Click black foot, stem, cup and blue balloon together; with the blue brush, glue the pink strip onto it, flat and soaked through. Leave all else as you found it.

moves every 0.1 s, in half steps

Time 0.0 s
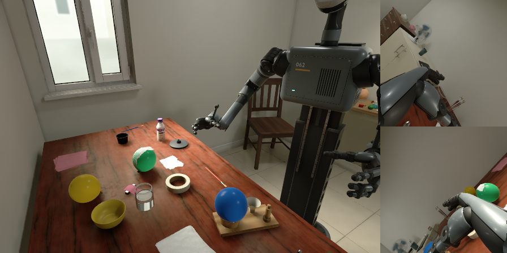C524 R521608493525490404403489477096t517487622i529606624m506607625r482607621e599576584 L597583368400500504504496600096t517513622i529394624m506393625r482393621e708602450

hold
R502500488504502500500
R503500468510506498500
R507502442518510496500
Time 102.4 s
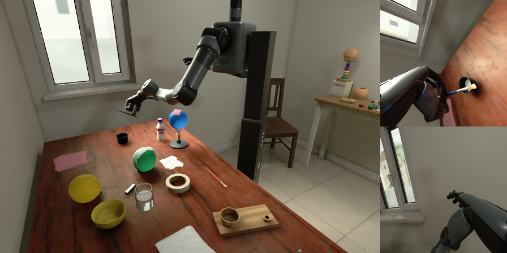C524 R492564692417556491467465588096t517464607i532630606m506631607r480631604e618569638 L407617555461582459575502433000t517463607i524447609m506455564r486457557e494565486

L426530498495496552500
L426532504495510550500
L428536506495522546500e475498527
L434540507493532538500e458484521
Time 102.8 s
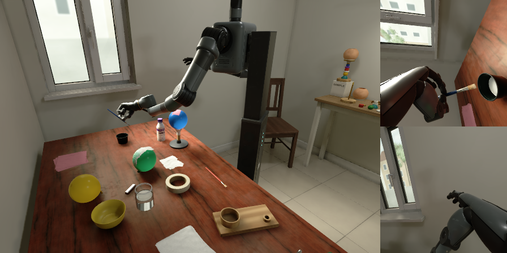C524 R492564692417556491467465588096t517464607i532630606m506631607r480631604e618569638 L390622556432561459566526430000t517463607i524447609m506455564r486457557e492568494

L438542507491538530500
L452538505492534518500
L466528501494528510500
L482514498496516504500
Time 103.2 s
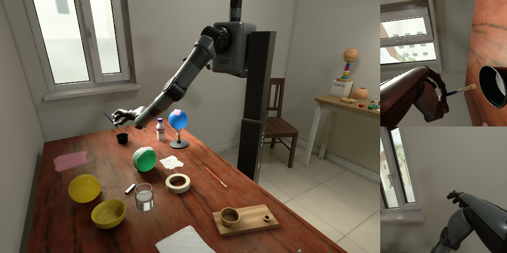C524 R492564692418556492467465588096t517464607i532630606m506631607r480631604e618569638 L379630558415546474542530415000t517463607i524447609m506455564r486457557e481563498

hold
hold
hold
hold
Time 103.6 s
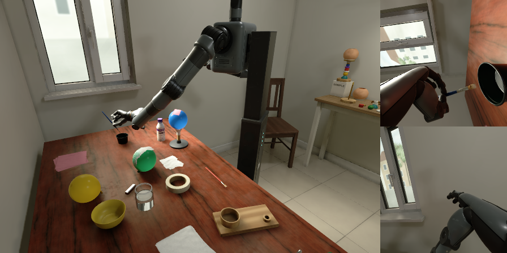C524 R492564692417556491467465588096t517464607i532630606m506631607r480631604e618569638 L378630558414546476540530414000t517463607i524447609m506455564r486457557e480562499

L502510500
L506522500
L508532502
L508538504
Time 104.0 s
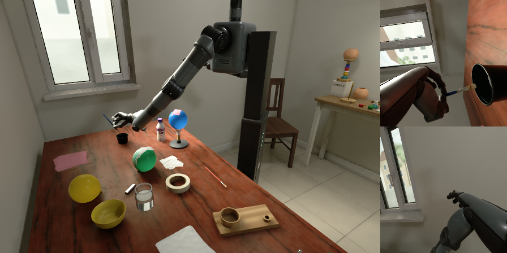C524 R492564692417556491467465588096t517464607i532630606m506631607r480631604e618569638 L379635558415546476541530414000t517463607i524447609m506455564r486457557e480563501

L508538504
L510540504
L508540502
L506538502
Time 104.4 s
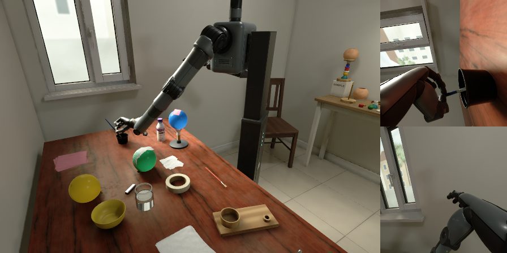C524 R492564692417556491467465588096t517464607i532630606m506631607r480631604e618569638 L381643558414546476540530414000t517463607i524447609m506455564r486457557e479565510

L504522502
hold
hold
hold
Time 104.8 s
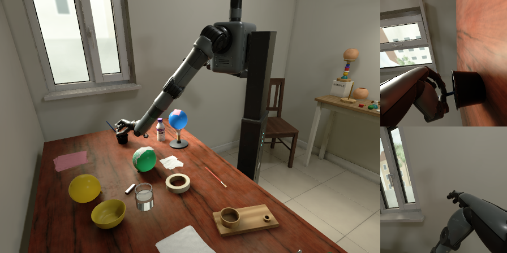C524 R492564692417556491467465588096t517464607i532630606m506631607r480631604e618569638 L381646559414546476540530414000t517463607i524447609m506455564r486457557e479565513

hold
hold
L500490500
L498476498
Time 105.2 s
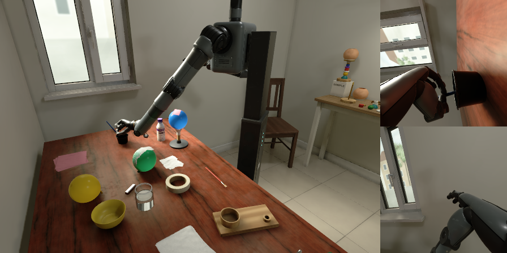C524 R492564692417556491467465588096t517464607i532630606m506631607r480631604e618569638 L381645559414546476541530414000t517463607i524447609m506455564r486457557e479565512

L494460496
L492446496
L494440496
L500436496502500500500
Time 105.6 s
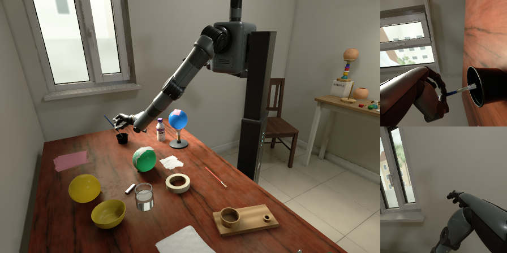C524 R492564692417556491467465588096t517464607i532630606m506631607r480631604e618569638 L380635558415546476541530414000t517463607i524447609m506455564r486457557e480563501

L514426494504498500500
L526416491506494500500
L538410489508494500500
L548408489508494500500
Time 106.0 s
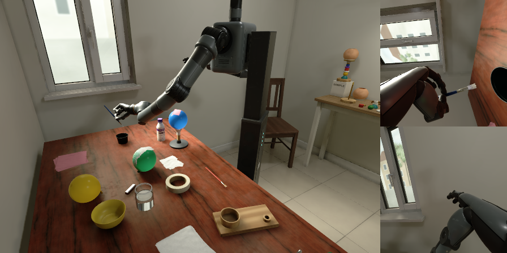C524 R492564692417556491467465588096t517464607i532630606m506631607r480631604e618569638 L385617556416548475544533416000t517463607i524447609m506455564r486457557e487562487

L554412487508492500500
L560418485510490500500e537484445
L570424483512488500500e539482449
L578434480514486500500e543486453
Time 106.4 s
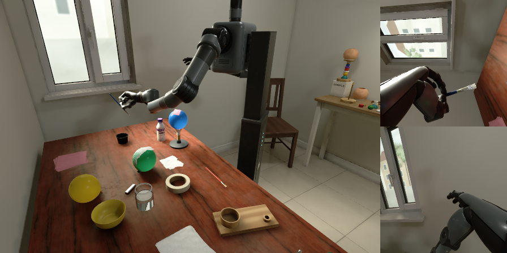C524 R492564692417556491467465588096t517464607i532630606m506631607r480631604e618569638 L398599553418551474549539422000t517463607i524447609m506455564r486457557e496558474

L586450478516484500500
L594468476516484498500
L599482474518484498500
L601492474518484498500e567498475
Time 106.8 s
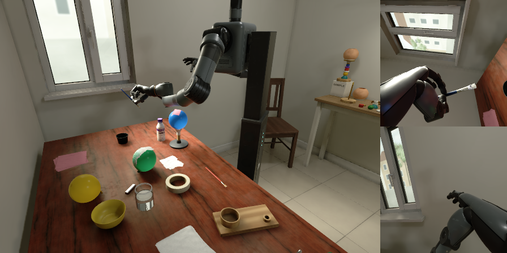C524 R492564692417556491467465588096t517464607i532630606m506631607r480631604e618569638 L419591548422556472558547433000t517463607i524447609m506455564r486457557e509557466

L601498474518482498500e568496477
L601502474518482498500e570496481
L601506474518484498500e572492482
L601508474518484498500e572488484
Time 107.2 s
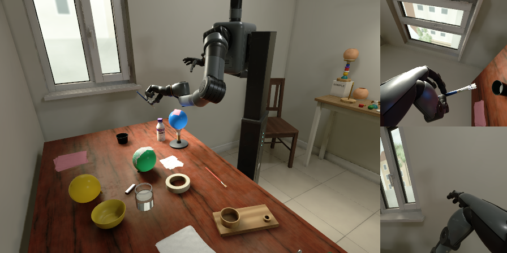C524 R492564692417556491467465588096t517464607i532630606m506631607r480631604e618569638 L441591542427562471566553447000t517463607i524447609m506455564r486457557e524555461

L601510474518482498500e570486487
L601510474518484498500
L603504474518484498500
L600498476518484498500
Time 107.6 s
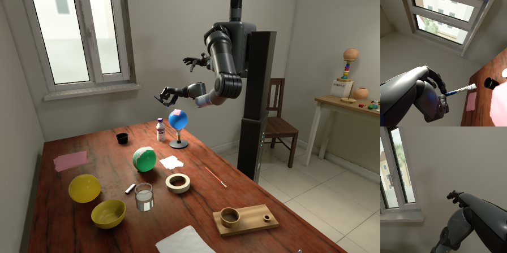C524 R492564692417556491467465588096t517464607i532630606m506631607r480631604e618569638 L463592537432568472573558463000t517463607i524447609m506455564r486457557e539550458

L582494480514486498500
L558494485510490498500
L530496493
hold
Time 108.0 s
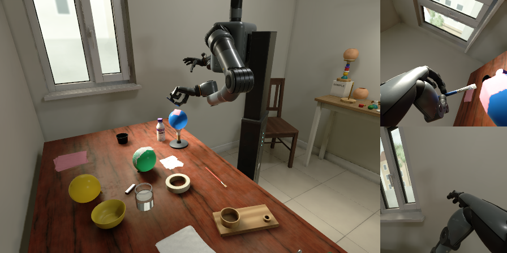C524 R492564692417556491467465588096t517464607i532630606m506631607r480631604e618569638 L476590533435571473576560473000t517463607i524447609m506455564r486457557e547545456

hold
hold
hold
hold
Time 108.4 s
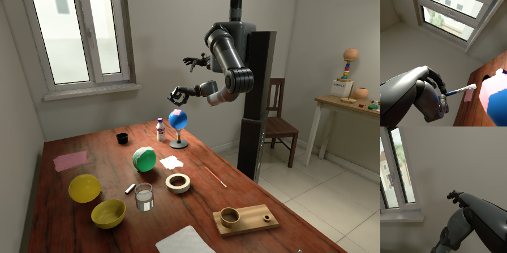C524 R492564692417556491467465588096t517464607i532630606m506631607r480631604e618569638 L476591533435571472576559473000t517463607i524447609m506455564r486457557e547545456

L486522482514500492500
L471544465530502483500
L473546459534502483500e463444465
L481540462532500487500e469450473
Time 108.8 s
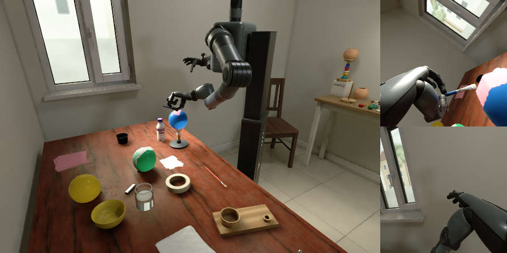C524 R492564692417556491467465588096t517464607i532630606m506631607r480631604e618569638 L472598528441580486581556482000t517463607i524447609m506455564r486457557e542537451

L494530482522500494500e484478490
L502522500
L504518508
L502516506
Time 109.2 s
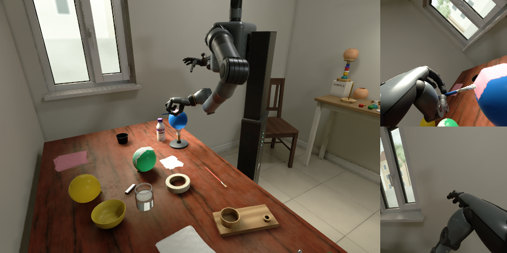C524 R492564692417556491467465588096t517464607i532630606m506631607r480631604e618569638 L472604527444582494582555487000t517463607i524447609m506455564r486457557e540536450

L500510502
L498502498
L498484496498500500500
L500468500494500502500
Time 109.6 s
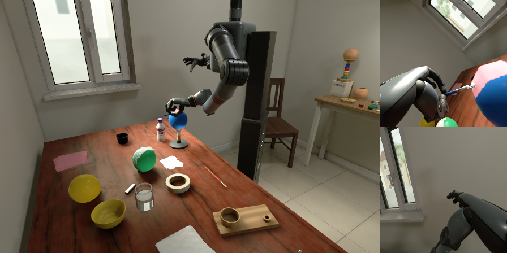C524 R492564692417556491467465588096t517464607i532630606m506631607r480631604e618569638 L471604526444582493582555487000t517463607i524447609m506455564r486457557e540536450

L511454524474500509500
L519452548456500515500
L517470548460498515500
L511494536472498509500
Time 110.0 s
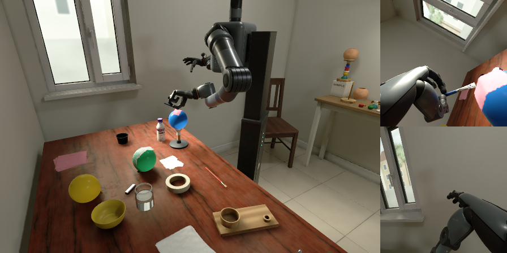C524 R492564692417556491467465588096t517464607i532630606m506631607r480631604e618569638 L474595533437573474578557474000t517463607i524447609m506455564r486457557e545546456

L504510518486500504500
L500516502
L498514496
L500504500500502500500
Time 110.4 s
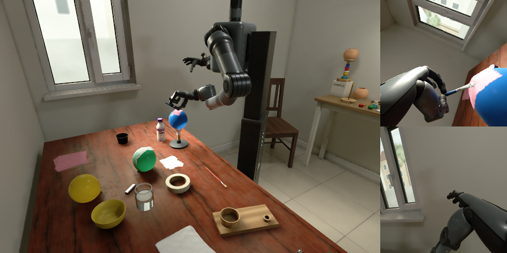C524 R492564692417556491467465588096t517464607i532630606m506631607r480631604e618569638 L474597535436570469577557471000t517463607i524447609m506455564r486457557e545551459

L504496510492500502500
L508492520482500504500
L509490526478500506500
L509492526480500508500
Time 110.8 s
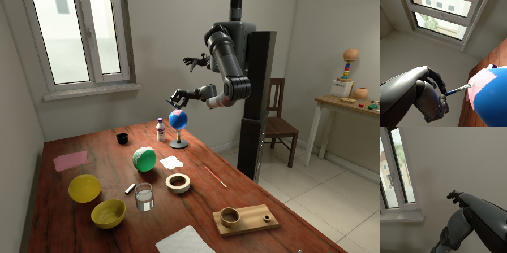C524 R492564692417556491467465588096t517464607i532630606m506631607r480631604e618569638 L476596538434565462575556464000t517463607i524447609m506455564r486457557e547555463

L507494526480500508500e499532528
L509494524478500506500e499532530
L509496526478500506500e501530530
L509498526480500506500
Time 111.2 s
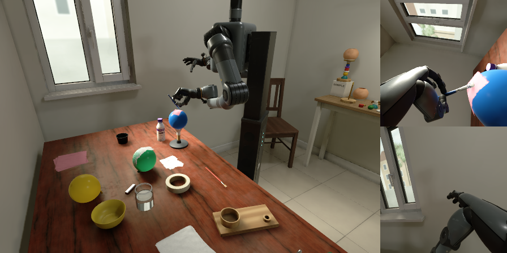C524 R492564692417556491467465588096t517464607i532630606m506631607r480631604e618569638 L477594544430554453572554456000t517463607i524447609m506455564r486457557e547562470

L509498526480500506500
L509500526478500508500
L509502526478500508500
L509502526478498506500
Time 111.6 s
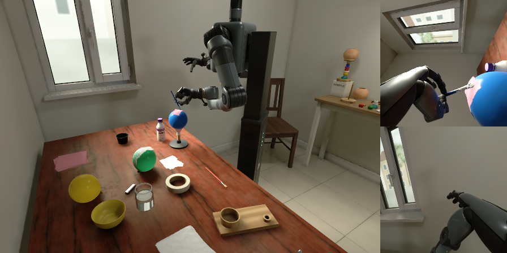C524 R492564692417556491467465588096t517464607i532630606m506631607r480631604e618569638 L479593549428541445569550447000t517463607i524447609m506455564r486457557e547567476

L509504526478500506500
L509504526480500506500
L506492522
L504482510506500498500
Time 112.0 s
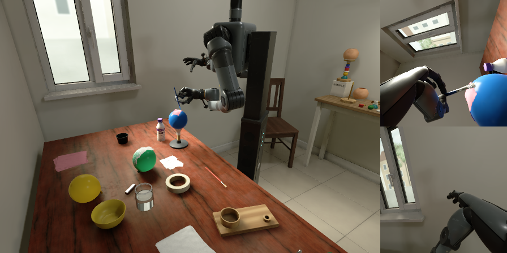C524 R492564692417556491467465588096t517464607i532630606m506631607r480631604e618569638 L481593554427531439567545441000t517463607i524447609m506455564r486457557e547571483

L491478476528502489500
L481482442548502483500
L476492426554500483500
L476502428550500485500t500497499i499505497r500500499
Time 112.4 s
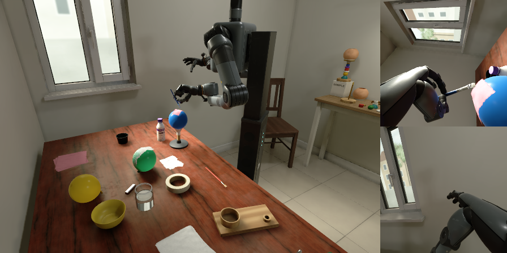C524 R492564692417556491467465588096t517464607i532630606m506631607r480631604e618569638 L478590545431554453572554456000t517463607i524447609m506455564r486457557e547562470

L483512448536500489500
L489520470522500494500
L494522486510500496500
L496520492
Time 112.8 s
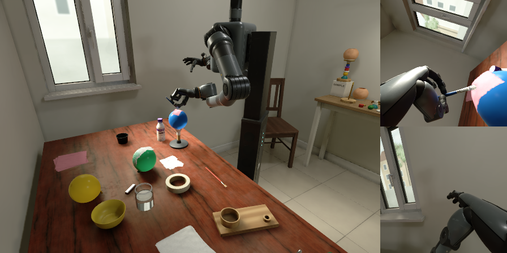C524 R492564692417556491467465588096t517464607i532630606m506631607r480631604e618569638 L475595538434567465575556466000t516463607i524448609m506455564r486457556e545553461

L496516486508500498500
L494514478516500496500
L493512476520500494500
L492512478520500494500
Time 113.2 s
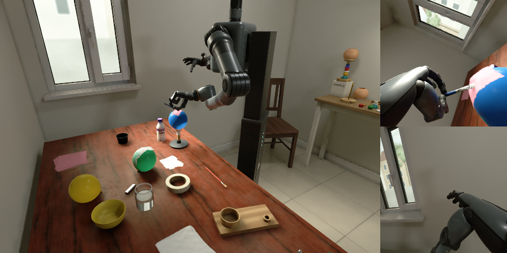C524 R492564692417556491467465588096t517464607i532630606m506631607r480631604e618569638 L474598534436572472577557472000t516463607i524448609m506455564r486457556e544549458

L494514478518500494500
L492514480518500494500
L494516480520500494500
L494518480520500494500
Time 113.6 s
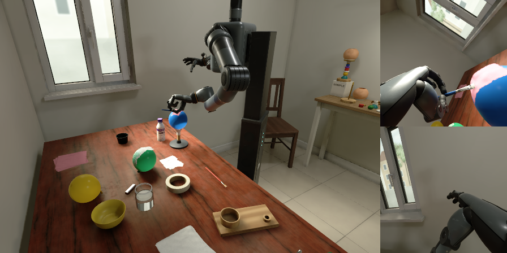C524 R492564692417556491467465588096t517464607i532630606m506631607r480631604e618569638 L472601530440578483580557480000t516463607i524448609m506455564r486457556e542542453

L494518480518500494500
L494518482518500494500
L494518484520500494500
L494520484520500492500e482476488
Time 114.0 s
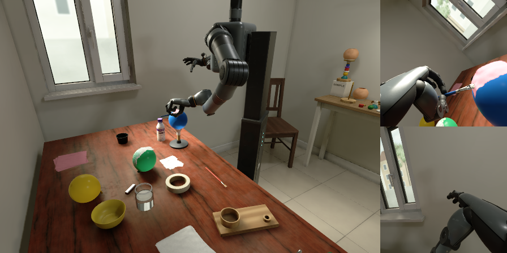C524 R492564692417556491467465588096t517464607i532630606m506631607r480631604e618569638 L471606527444583495583555488000t516463607i524448609m506455564r486457556e539536450

L494522484518500494500e480480490
L496522486518500494500
L496522488520500494500
L496522488520500494500
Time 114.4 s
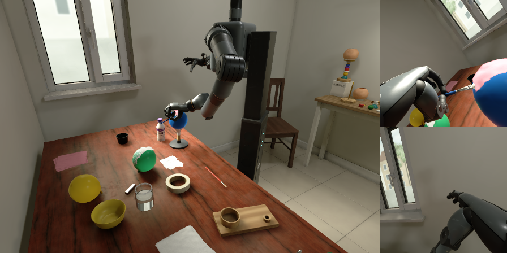C524 R492564692417556491467465588096t517464607i532630606m506631607r480631604e618569638 L470611524449585508586552496000t516463607i524448609m506455564r486457556e536532449

L496522488518500494500
L496520488516500494500
L496500486
L500474488498500502500
